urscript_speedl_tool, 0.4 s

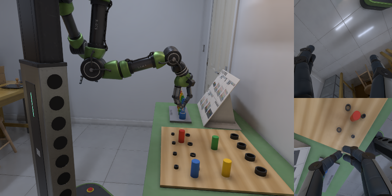R 172 282 940, -1 100 -4, -90 -2 -43, 0, tips 0 -9 145, 12 7 147, -12 6 146. L -491 335 1744, 0 100 0, -70 0 -71, 126, tips 0 75 145, 12 -74 147, -12 -74 147. Base. Camera 433, 1 26 97, 100 -2 0

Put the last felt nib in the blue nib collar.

speedl(in_tool([-0.180, -0.152, -0.064, -0.02, 0.04, -0.62]), a=5) # right
rq_move(255) # right
set_thumb([0.000, 0.000, 0.000]) # right
set_index([0.000, 0.000, 0.000]) # right
set_middle([0.000, 0.000, 0.000]) # right
speedl(in_tool([0.000, 0.000, 0.000, 0.00, 0.00, 0.00]), a=5) # left
rq_move(0) # left
set_thumb([0.000, 0.000, 0.000]) # left
set_index([0.000, 0.000, 0.000]) # left
set_middle([0.000, 0.000, 0.000]) # left
set_base([0.000, 0.000, 0.000])
